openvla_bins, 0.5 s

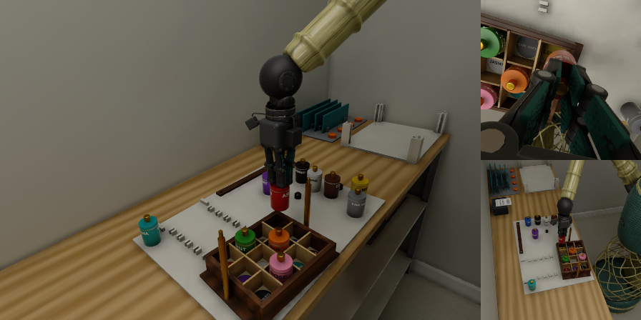R 94 39 688, 5 89 44, 75 -33 57, 11. Base. Camera 1390, -6 -89 -44

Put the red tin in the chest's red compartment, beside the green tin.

65 130 64 128 128 128 1 128 128 128
